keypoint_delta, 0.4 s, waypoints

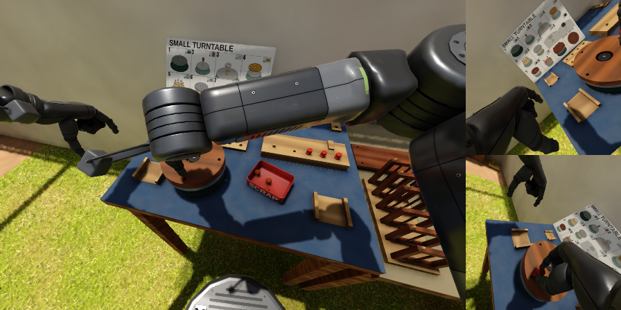R -129 324 240, 0 100 0, -48 0 88, 2, tips 15 36 124, 16 61 125, 7 45 62, -10 43 56, -22 42 51. L -356 314 324, 0 100 0, -39 0 -92, 56, tips 15 2 124, 15 -95 125, 6 -44 74, -10 -40 66, -21 -39 60. Base. Head 6 40. Camera 466, -1 76 65, 100 1 0

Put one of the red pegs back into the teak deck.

R500507499498500505503500497t504531484i506467483m500500500r500500500l500500500 L500500500502500504498500495t500500500i500500500m500500500r500500500l499500499 B500500500
